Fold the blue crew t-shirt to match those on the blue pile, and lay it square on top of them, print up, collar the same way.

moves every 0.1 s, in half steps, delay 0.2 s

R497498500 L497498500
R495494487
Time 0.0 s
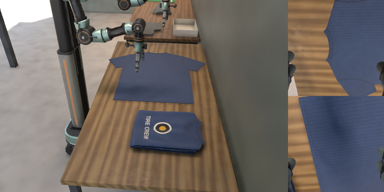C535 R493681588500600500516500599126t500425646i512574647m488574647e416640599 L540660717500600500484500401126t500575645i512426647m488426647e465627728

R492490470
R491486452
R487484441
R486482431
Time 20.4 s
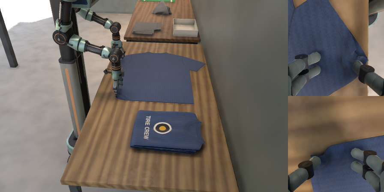C535 R459722579500600500519500598049t500466646i512532647m488532647e386637592 L450722691500600500403500525050t500534645i512467647m488467647e381625702

R502498504500490500500t500498500i500502500m500502500 L504498498t500502500i500499500m500498500
R500498503500490500500t500492500i500508500m500508500 L504498498t500508500i500492500m500491500
R500498503500490500500t500498500i500501500m500501500 L504498498500498500500t500501500i500499500m500499500
R500498503500492500500t500492500i500508500m500508500 L503498500t500507500i500492500m500492500
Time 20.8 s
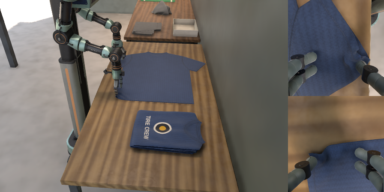C535 R459721580500600500512500599060t500461646i512538647m488538647e386637593 L451721691500600500403500525062t500540645i512462647m488461647e381626702

R500498503500492500500t500499500i500501500m500501500 L503498500t500501500i500499500m500499500
R500498503499492499500t500493500i500508500m500508500 L503500500t500507500i500492500m500493500
R500498503500494500500t500498499i500502499m500502499 L504500498t500502500i500499500m500499500
R500500503500494500500t500494499i500507499m500507499 Lt500506500i500494500m500494500
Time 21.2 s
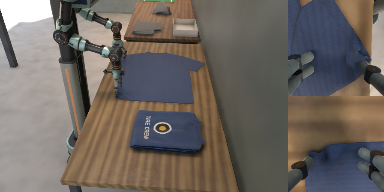C535 R459721581500600500504500600072t500455646i512544647m488544647e386637594 L451721691500600500403500524073t500545645i512456647m488456647e382626702

R500500500500494500500t500496500 L501498499
Ri500504500 L501498499500498500500
R500498500500498500500
hold
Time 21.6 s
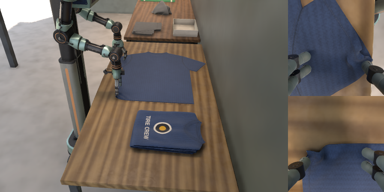C535 R459721581500600500501500600084t500449645i512550646m488550646e386637595 L452721691500600500403500523083t500551645i512451647m488450647e382627702

hold
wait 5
R499504501 L500504500
R499510501 L500508500
R500514500 L500512500
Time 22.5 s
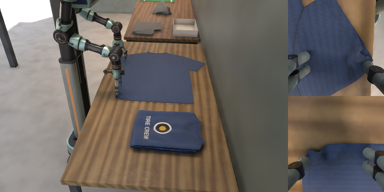C535 R459721581500600500500500600085t500449646i512551647m488550646e386637595 L452721691500600500403500523084t500551645i512450647m488450647e382627702

R501514499 L499514501
R499512499 L499514501
R499512499 L500510500
L500506500
